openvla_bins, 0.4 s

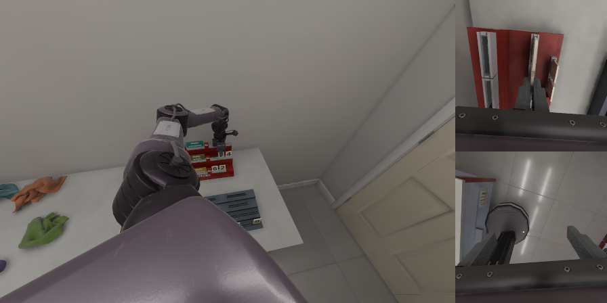R 464 388 175, 0 69 73, 55 61 -58, 110. L -40 11 928, 0 68 73, 15 72 -68, 3. Base. Head 57 46. Camera 839, 0 -69 -73

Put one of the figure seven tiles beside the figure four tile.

128 128 128 128 128 128 255 128 128 128 128 128 128 55 128 128 128 128 128
